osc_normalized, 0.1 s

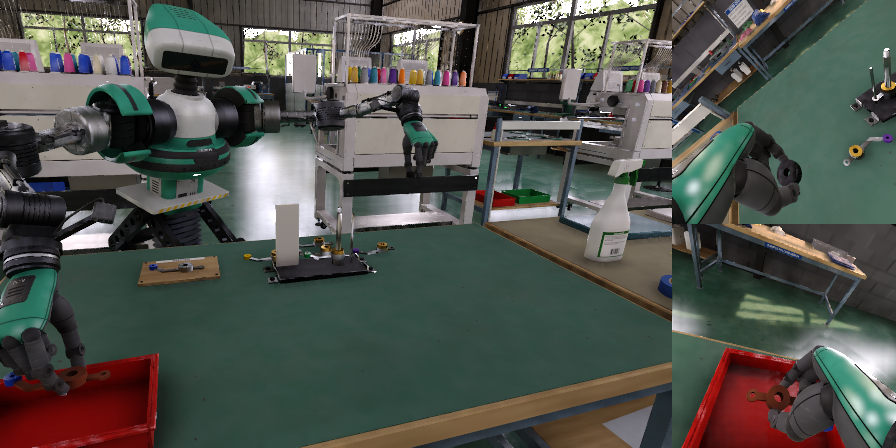R 612 -626 71, 24 18 -95, 60 -80 1, 15, tips 15 24 124, 15 64 125, 6 45 63, -10 42 56, -22 42 51. L 667 259 204, 0 0 -100, -81 59 0, 15, tips 15 -26 124, 16 -68 125, 7 -45 63, -10 -43 56, -22 -42 51. Base. Camera 1130 -817 428, -52 79 -31, 83 56 3

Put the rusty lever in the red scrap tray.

[0.002, -0.002, -0.002, 0.000, 0.000, 0.000, 0.99, 0.000, 0.000, 0.000, 0.000, 0.000, 0.000, 0.000, 0.000, 0.000, 0.000, 0.000, 0.000, 0.000, 0.000, 0.000, 0.000, 0.000, 0.000, 0.000, 0.000, 0.000, 1.00, 0.000, 0.000, 0.000, 0.000, 0.000, 0.000, 0.000, 0.000, 0.000, 0.000, 0.000, 0.000, 0.000, 0.000, 0.000, 0.000, 0.000, 0.000]
